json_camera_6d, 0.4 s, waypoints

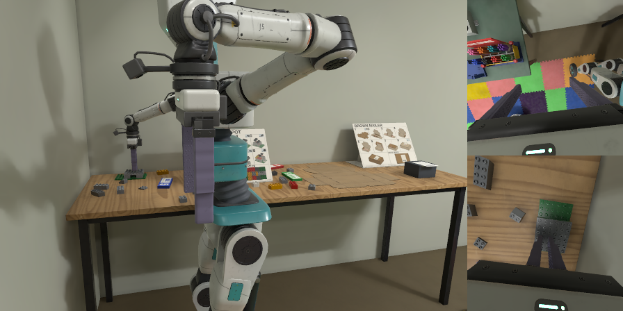R -538 67 1759, 0 98 20, -18 -20 96, 15. L -58 66 504, -1 98 20, -25 -19 95, 128. Base. Camera 1257, 1 -98 -20
{"right": {"position": [-0.538, 0.067, 1.759], "rotation": [-0.984, 0.033, -0.178, -0.181, -0.199, 0.963], "gripper": 0.015}, "left": {"position": [-0.058, 0.066, 0.504], "rotation": [-0.967, 0.044, -0.249, -0.253, -0.193, 0.948], "gripper": 0.128}, "base": [0.000, 0.000, 0.000]}

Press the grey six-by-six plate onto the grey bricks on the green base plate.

{"right": {"position": [-0.543, 0.083, 1.752], "rotation": [-0.984, 0.033, -0.178, -0.181, -0.199, 0.963], "gripper": 0.015}, "left": {"position": [-0.057, 0.067, 0.504], "rotation": [-0.967, 0.044, -0.249, -0.253, -0.194, 0.948], "gripper": 0.128}, "base": [0.000, 0.000, 0.000]}
